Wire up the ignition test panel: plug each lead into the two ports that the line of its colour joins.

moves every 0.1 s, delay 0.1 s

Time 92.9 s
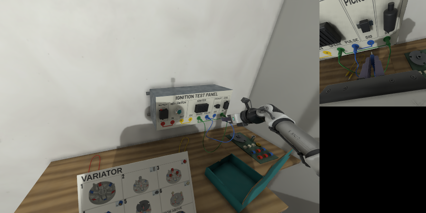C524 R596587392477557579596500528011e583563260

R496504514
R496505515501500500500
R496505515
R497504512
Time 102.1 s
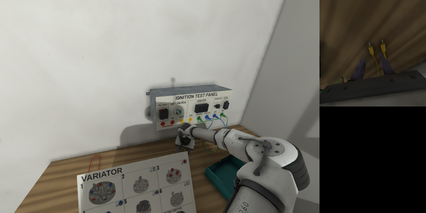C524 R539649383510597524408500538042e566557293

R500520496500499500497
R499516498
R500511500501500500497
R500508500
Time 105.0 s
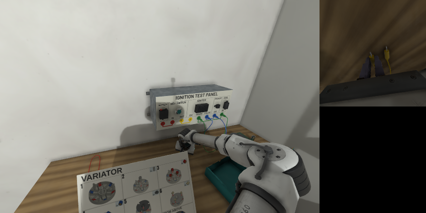C524 R539653381510596525407500537012e569560291

R500483497e506502492
R500491498
hold
hold
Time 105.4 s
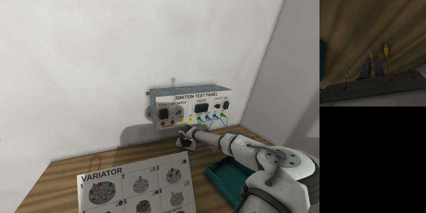C524 R539648380510596525407500537012e570560289

hold
R500500500499501501500
R497502498498502501500
R490506494496504502500e494496507
R482509490494506503500e489491511
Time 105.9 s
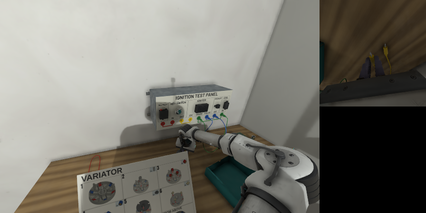C524 R538649379509597522408500540012e569560290

R476511486491510505500e485489515
R472511484488513506500e482490518
R469510483486516508500e480491520
R466508483485518510500e481493519
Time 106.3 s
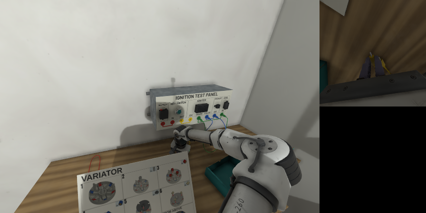C524 R529653373505600508415500552012e564557295

R464505484485521513500e483496517
R462503486485524515500e487499513
R462500489485527518500e491501509
R462497492486528520500e497503505
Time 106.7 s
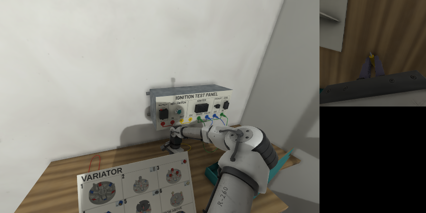C524 R512655366481597485439500579012e556555303

R463494496489530522500e503504500
R465492501491531523500e508504494
R469490505493531524500e511504490
R474490509496530523500e514506488
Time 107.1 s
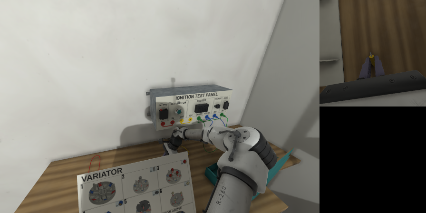C524 R499653366450586486473500596012e557556302

R479490512499528520500e516507486
R484491513500524518500e516508486
R488493512501520515500e513507488
R493495511502516511500e511507490
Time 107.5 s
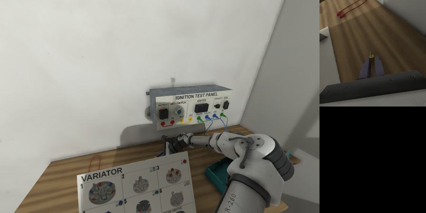C524 R491648371426567510514501599012e564559296

R496497508502511507500e509507492
R498498504501506504500e505503495
hold
R500500501500501500500
